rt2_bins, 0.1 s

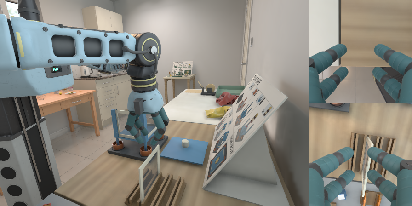R 454 -284 153, 1 15 -99, 94 -34 -4, 18, tips 19 -17 131, 19 17 131, -19 17 131, -19 -17 131. L 456 194 130, 35 -18 -92, -47 -88 -1, 36, tips 19 26 131, 19 -26 131, -19 -26 131, -19 26 131. Base. Camera 459 -677 349, 4 96 -26, 100 -6 -6

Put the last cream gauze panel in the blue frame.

0 129 126 125 128 129 122 215 128 128 128 128 128 128 128 128 128 128 128 128 128 128 128 128 128 128 173 128 128 128 128 128 128 128 128 128 128 128 128 128 128 128
